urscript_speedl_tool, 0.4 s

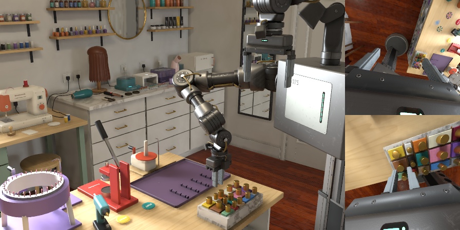R 186 717 1420, -1 100 2, 73 0 68, 25. L 253 196 991, 0 100 0, -74 0 68, 110. Base. Camera 881, 0 28 96, 100 1 0

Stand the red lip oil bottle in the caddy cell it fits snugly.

speedl(in_tool([0.003, -0.003, -0.001, 0.00, -0.03, 0.00]), a=5) # right
rq_move(198) # right
speedl(in_tool([0.000, 0.000, 0.000, 0.00, 0.00, 0.00]), a=5) # left
rq_move(0) # left
set_base([0.000, 0.000, 0.000])
